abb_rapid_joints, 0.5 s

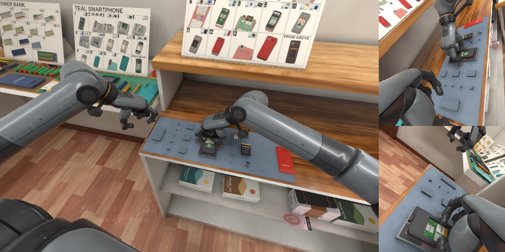R joints 66 29 -64 92 85 -58 -23, 531 118 15, 0 0 -100, -2 100 0, 10, tips 17 28 105, 26 65 106, 6 44 71, -13 40 63. L joints -22 71 29 136 86 -70 -6, 430 340 109, 0 0 -100, -81 59 0, 25, tips 17 -18 108, 27 -75 109, 6 -44 75, -13 -40 67. Torso joints 531. Base. Camera 123 31 507, 65 27 -71, 39 -92 0
T_ROB_R: MoveAbsJ [66.1,29.1,-64.3,91.7,85.3,-58.3,-23.3], vmax, fine, tool0;
T_ROB_R: g_MoveTo 9.6;
T_ROB_R: Set_thumb [17.5,28.2,104.9];
T_ROB_R: Set_index [25.7,64.7,106.2];
T_ROB_R: Set_middle [5.6,43.8,70.8];
T_ROB_R: Set_ring [-13.2,40.1,63.3];
T_ROB_L: MoveAbsJ [-22.0,70.7,28.6,135.5,86.3,-70.0,-6.1], vmax, fine, tool0;
T_ROB_L: g_MoveTo 24.6;
T_ROB_L: Set_thumb [17.0,-18.1,107.7];
T_ROB_L: Set_index [26.5,-74.6,109.3];
T_ROB_L: Set_middle [5.6,-43.7,74.8];
T_ROB_L: Set_ring [-13.1,-40.1,66.7];
Set_torso [531.4];
Set_base [0.0,0.0,0.0];

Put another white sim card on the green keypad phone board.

T_ROB_R: MoveAbsJ [67.4,30.0,-64.5,92.3,86.8,-58.6,-22.8], vmax, fine, tool0;
T_ROB_R: g_MoveTo 19.5;
T_ROB_R: Set_thumb [17.4,21.8,107.5];
T_ROB_R: Set_index [26.7,70.7,108.9];
T_ROB_R: Set_middle [5.6,43.7,74.9];
T_ROB_R: Set_ring [-13.2,40.0,66.1];
T_ROB_L: MoveAbsJ [-21.8,70.8,28.7,135.4,86.5,-70.1,-6.0], vmax, fine, tool0;
T_ROB_L: Set_thumb [17.0,-18.0,107.6];
T_ROB_L: Set_index [26.2,-74.7,109.3];
T_ROB_L: Set_middle [5.6,-43.8,74.4];
T_ROB_L: Set_ring [-13.3,-40.0,66.2];
Set_torso [530.4];
